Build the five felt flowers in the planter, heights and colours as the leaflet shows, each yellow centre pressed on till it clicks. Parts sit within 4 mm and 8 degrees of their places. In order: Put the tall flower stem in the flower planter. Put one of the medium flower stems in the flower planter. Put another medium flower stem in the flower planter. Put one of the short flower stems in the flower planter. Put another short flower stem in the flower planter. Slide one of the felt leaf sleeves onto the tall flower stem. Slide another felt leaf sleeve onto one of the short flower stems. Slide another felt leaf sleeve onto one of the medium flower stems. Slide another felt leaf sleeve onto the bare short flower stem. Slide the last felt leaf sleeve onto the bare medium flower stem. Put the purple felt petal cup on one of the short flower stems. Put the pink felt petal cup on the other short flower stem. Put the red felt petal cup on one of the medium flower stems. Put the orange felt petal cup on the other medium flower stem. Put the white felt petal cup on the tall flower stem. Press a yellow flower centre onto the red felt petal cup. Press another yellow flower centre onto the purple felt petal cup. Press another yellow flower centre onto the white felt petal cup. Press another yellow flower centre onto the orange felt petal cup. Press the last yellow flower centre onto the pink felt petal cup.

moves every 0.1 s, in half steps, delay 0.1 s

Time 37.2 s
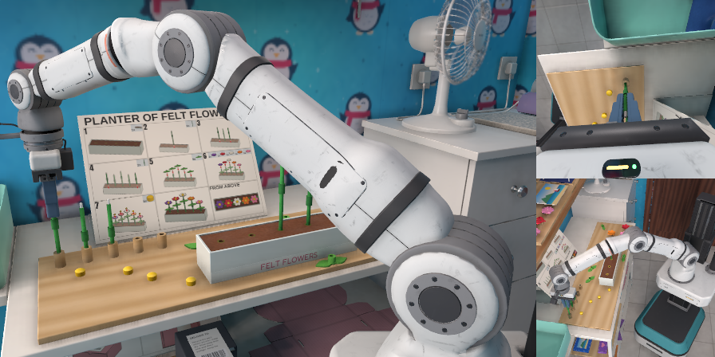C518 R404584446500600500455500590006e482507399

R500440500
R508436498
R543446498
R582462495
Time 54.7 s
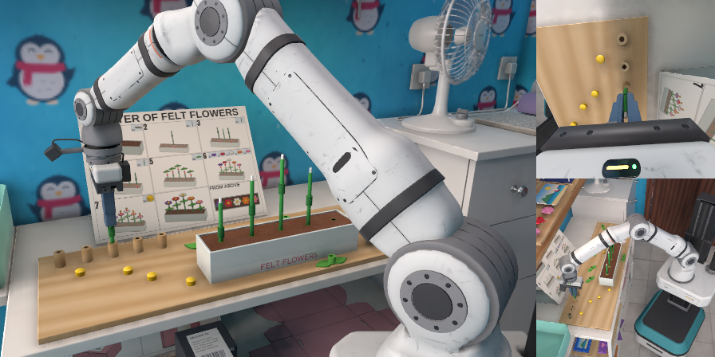C518 R426593456500600500455501589006e493498403

R508438503
R537442509
R572450517
R597464523
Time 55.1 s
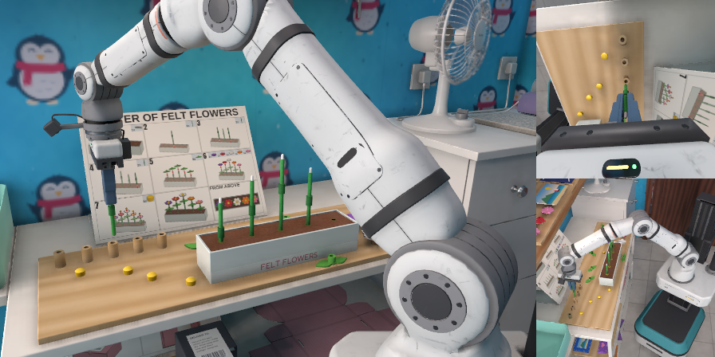C518 R429581457500600500455500589006e497493401

R605476526
R609488526
R609490526
R609492526
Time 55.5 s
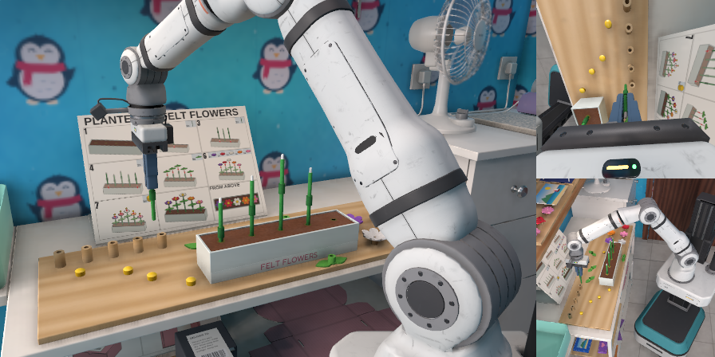C518 R447575461500600499455500589006e510484400

R609494526
R612496527
R612496527
R609496526
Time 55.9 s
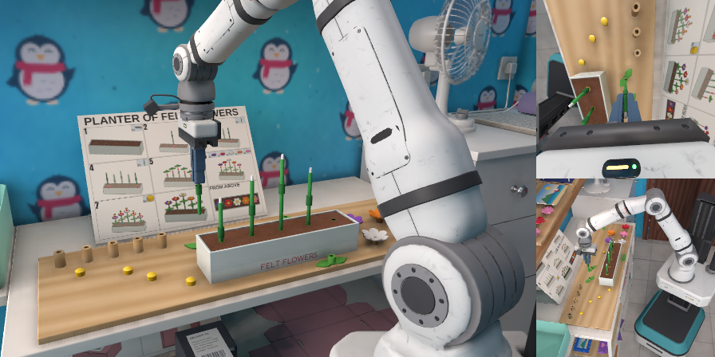C518 R473574467500600499455500589006e522478399

R609498524
R610498524
R611496521
R610498519
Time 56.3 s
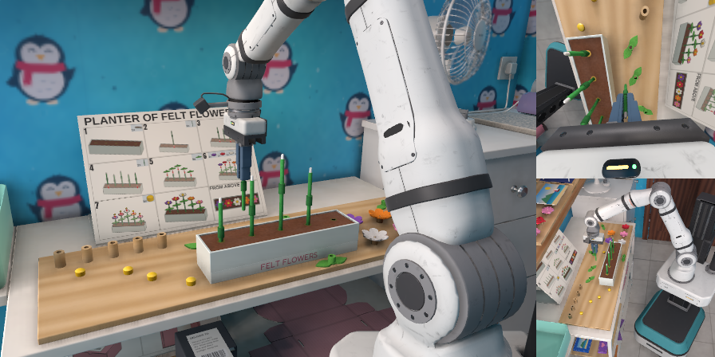C518 R495574472499600499455500589006e532474398

R611498516
R612498514
R613496505
R606496490
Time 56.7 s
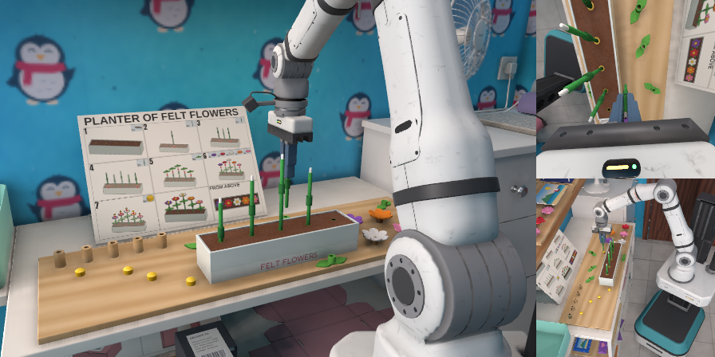C518 R515573475499600499455500589006e541472397

R596500479
R573508477
R547514482
R522512490
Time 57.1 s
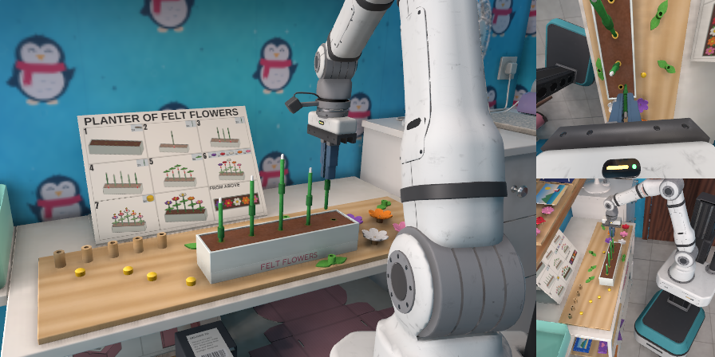C518 R538574472499600499455500589006e548470392

hold
hold
hold
hold
R498508501
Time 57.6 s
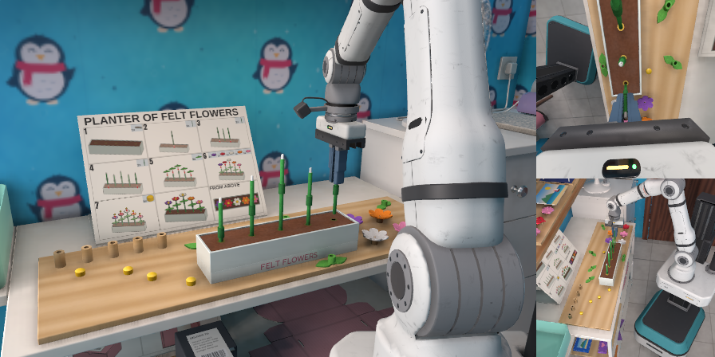C518 R540575471500600499455501589006e549469392

R498518501
R500522500
R500520500
R499522498
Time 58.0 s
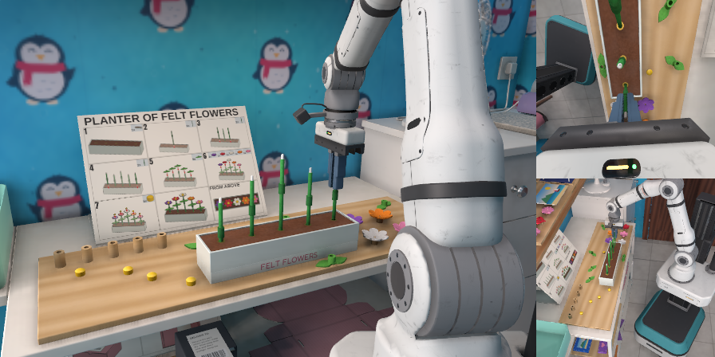C518 R540578471500600499455501589006e549470393

R499526498
R500526500
R500526500
R500524500
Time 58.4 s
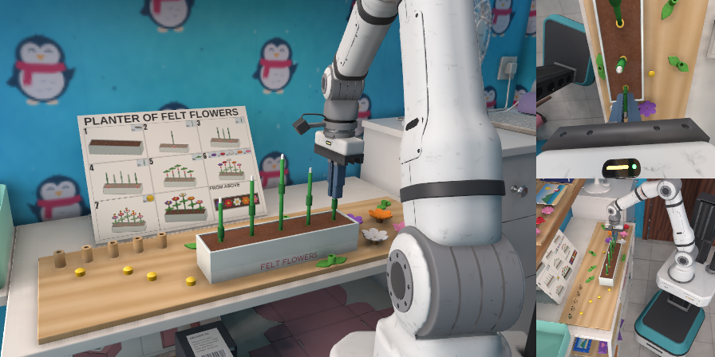C518 R540584471500600499455501589006e549471396

R500522500
R500514500502500499500
hold
hold
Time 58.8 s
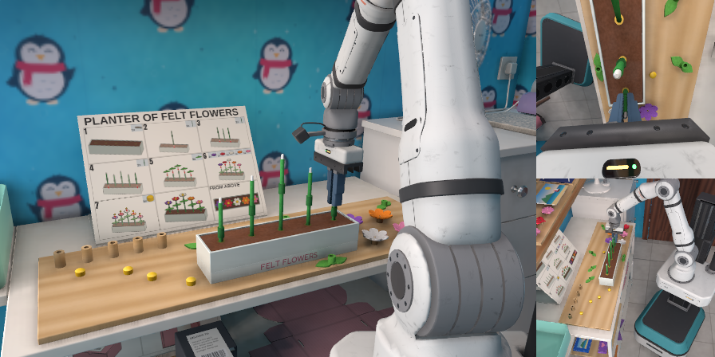C518 R540587471500600500455500589006e548472398

hold
R500500500500500500518
hold
hold
hold
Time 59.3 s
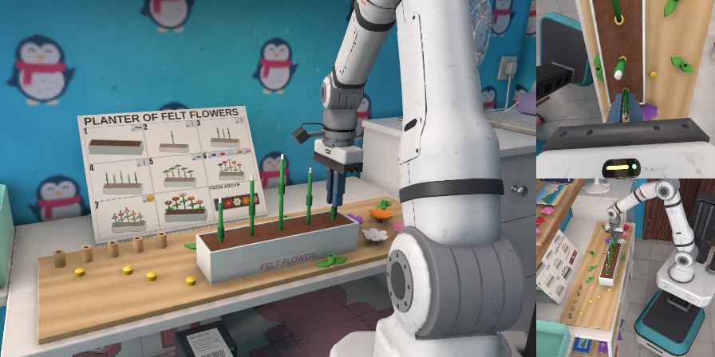C518 R540587471500600500455500589015e548472398

hold
hold
hold
hold
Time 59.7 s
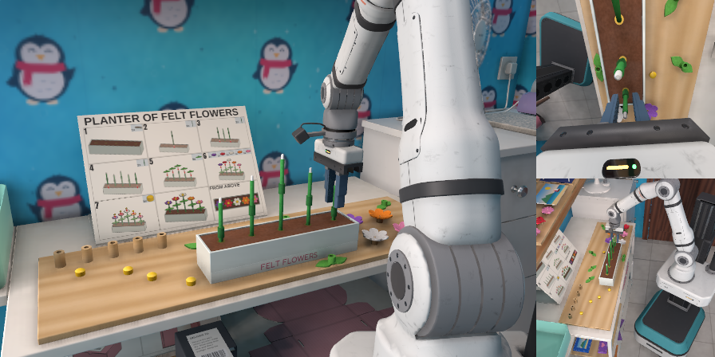C518 R540587471500600500455500589024e548472398

hold
hold
hold
hold
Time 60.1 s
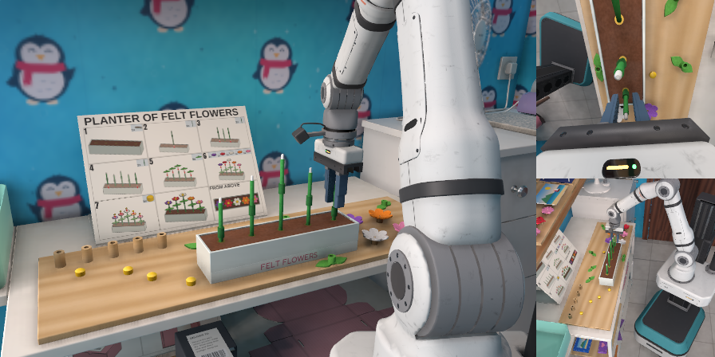C518 R540587471500600500455500589024e548472398

R500480500
R500458500500500500504
R500430500
R499416498500502500500
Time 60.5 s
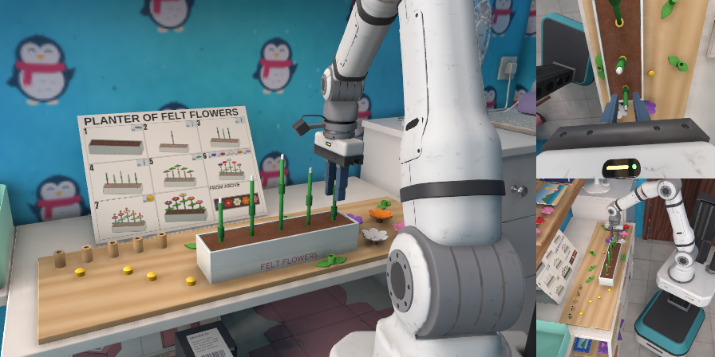C518 R540582471500600500455500589028e549471396

R499424489500512500500
R501444478498524501500
R500474471498532501500
R499500470500536500500
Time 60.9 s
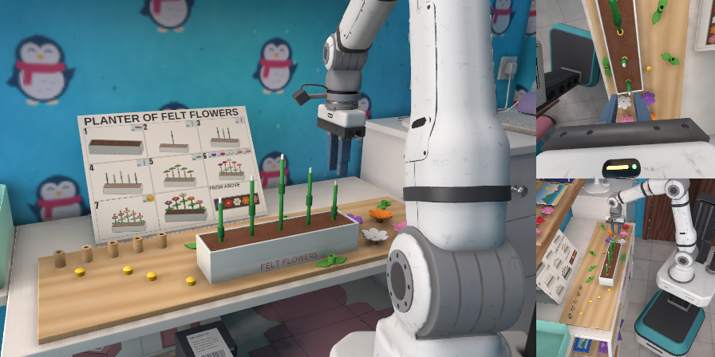C518 R540568468500600500466500594028e550468387

R498516468500540500500
R499520470500540500500
R500522471500540500500
R500526476500540500500
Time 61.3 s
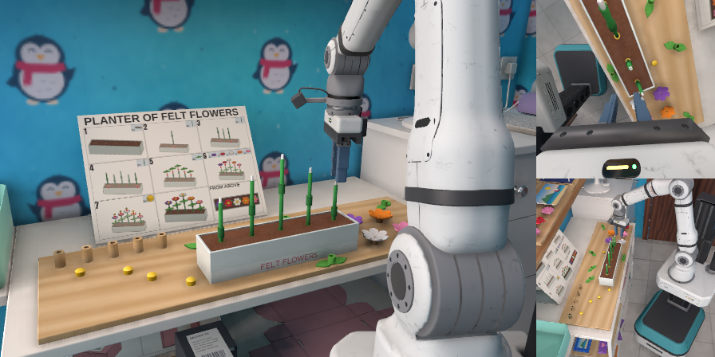C518 R540571461500600500493500600028e550466382

R498526477498540501500
R498526477498538501500
R498526477500538500500
R499528478500540500500
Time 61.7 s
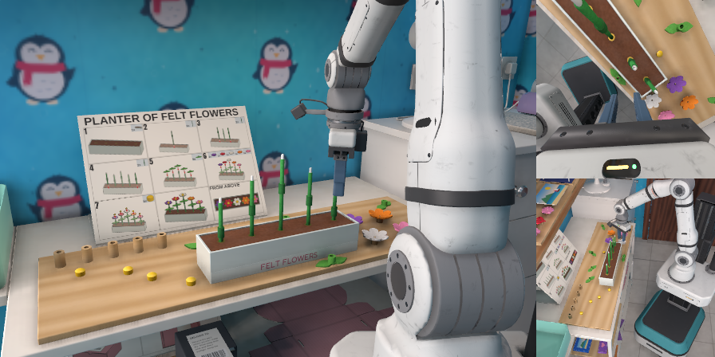C518 R540576457500600500521500598028e550466381

R500530480500540500500
R499532483500538500500
R498532486500538500500
R497532488500540500500
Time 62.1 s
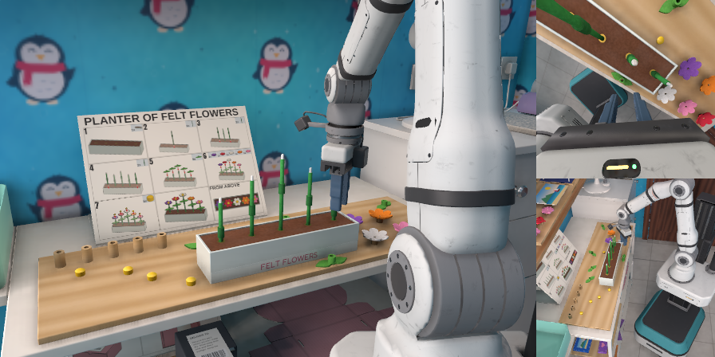C518 R539583453500600500547500588028e550466381

R498532490500540500500
R498534490500540500500
R497534495500538500500
R496536497498538501500
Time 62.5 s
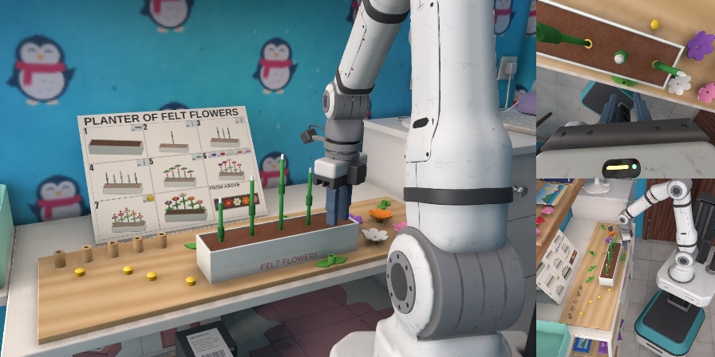C518 R539590451500600500570500571028e549467384

R496536500500540500500
R496538502500538500500
R497540504500528500500
R498542505500518500500
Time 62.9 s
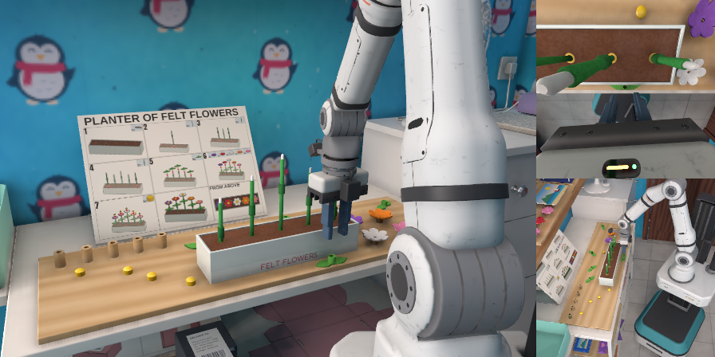C518 R538597451500600500587500550028e548469390

R497528504500510500500
R498510501
hold
hold
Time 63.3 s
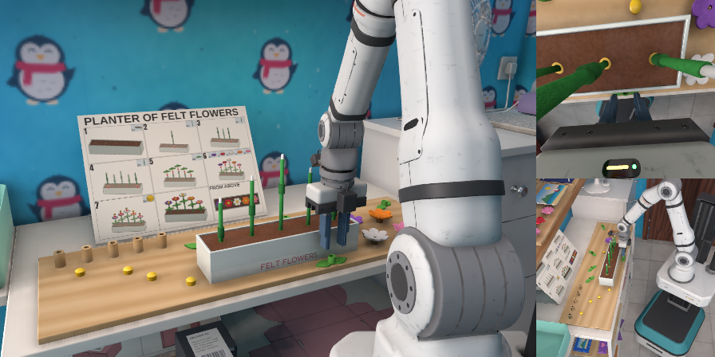C518 R538602451500600500590500544028e547471395

R500520500
R497538499
R498544501500498500500
R500534500
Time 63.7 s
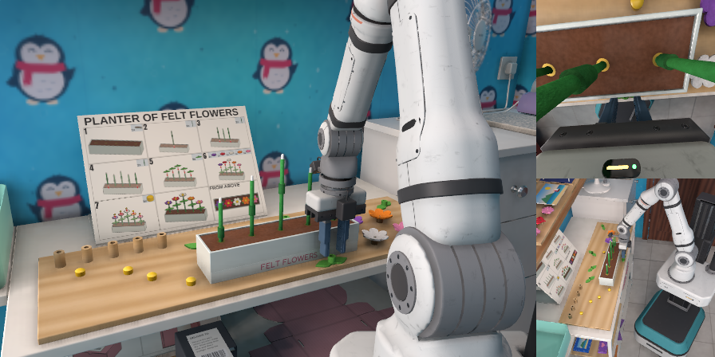C518 R537607451500600499590500544028e546472398

R502518499
R500506500
hold
R500500500500500500487
R500500500
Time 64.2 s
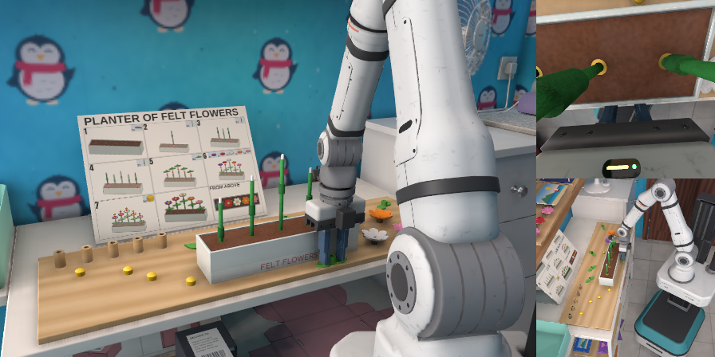C518 R538610451500600500589500545028e546474402

hold
hold
hold
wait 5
R500482500
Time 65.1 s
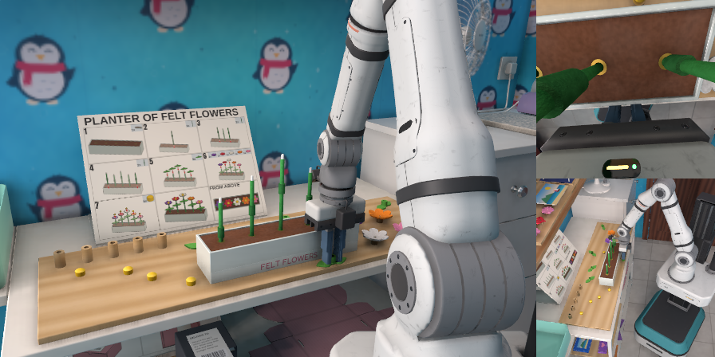C518 R538610451500600500589500545015e545474402

R501460497
R504432494503496501500
R504414489506490504500
R501400488509484505500
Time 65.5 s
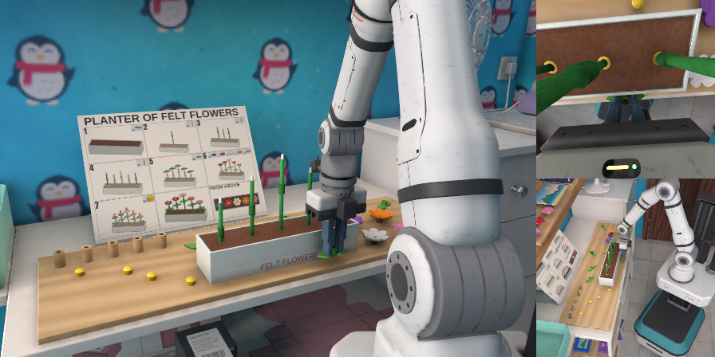C518 R538603451500600500589500546015e547471395

R499396489510480507500
R492394493511478508500
R485396496511478508500
R472398502511478508500
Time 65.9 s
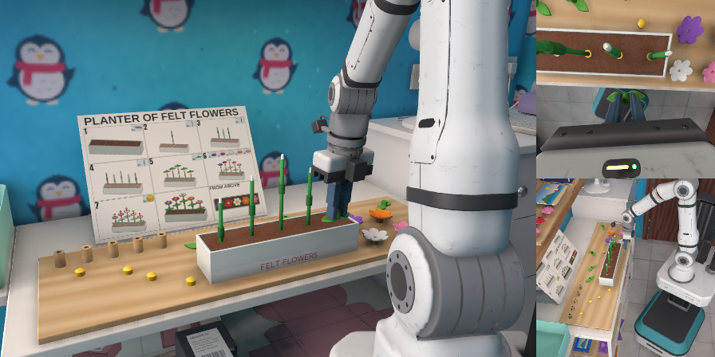C518 R538582449495600507582500557015e551464374

R460402510511476508500
R445412519509476509500
R431426528509478509500
R423440534509480509500
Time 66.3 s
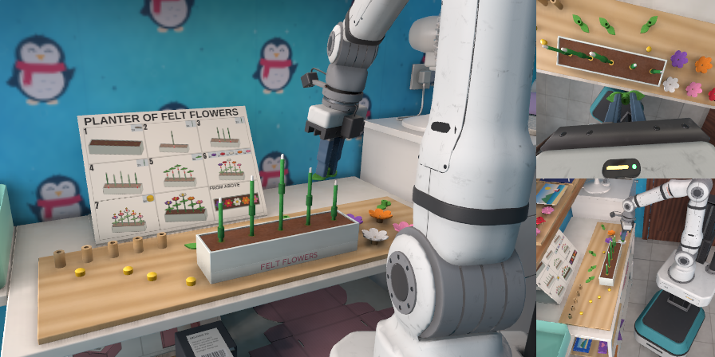C518 R530562450487598513572500570015e553463361

R424452531506484508500
R439470524503490505500
R457486518502494504500
R478496510
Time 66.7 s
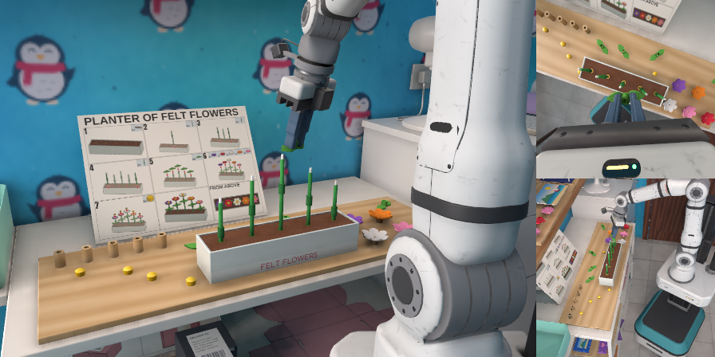C518 R515552456481597515563500578015e551463364

hold
hold
hold
R500510496
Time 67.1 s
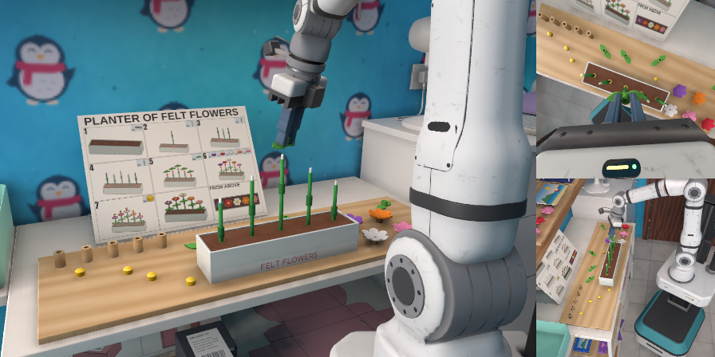C518 R513551458480597516562500578015e551463365

R500522491
R500524491
R500522496
R500520500
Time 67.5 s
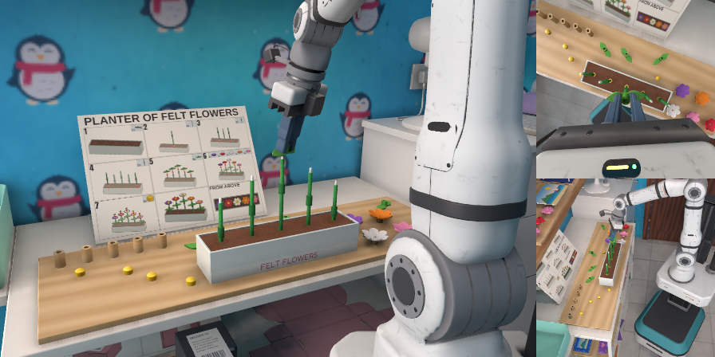C518 R513555456480597516562500578015e551463365

R500518500499502498500
R498516501490500489500
R498514501483500477500
R497516504478500471500
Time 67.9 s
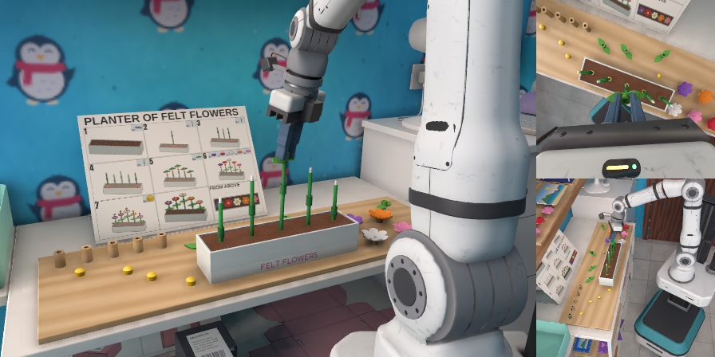C518 R513558456484598512562500578015e550464368

R498516501478500473500
R498512501485500483500
hold
hold
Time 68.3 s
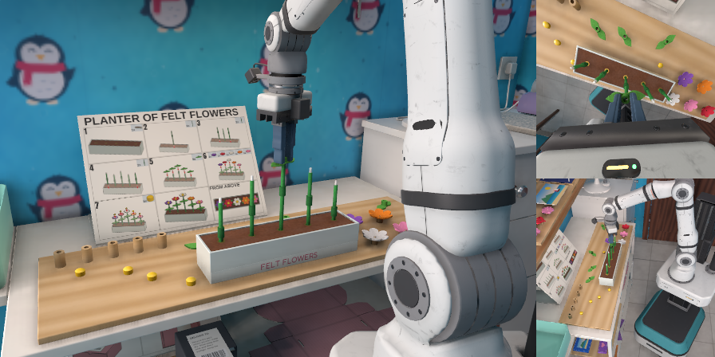C518 R512560457500600500563500578016e545466378

hold
R500494500
R500488500
R500482500
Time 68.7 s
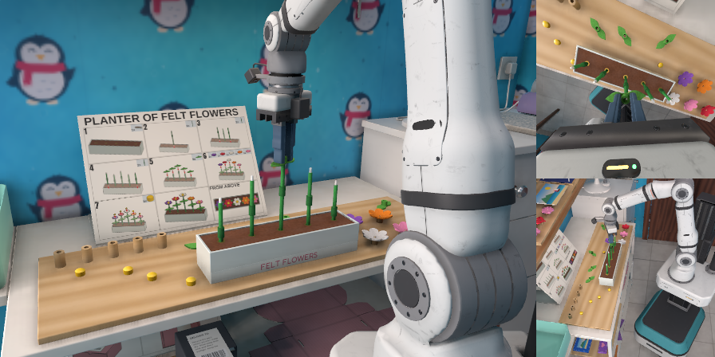C518 R512560457500600500563500578016e545466378

R500482500
hold
R500496500
hold
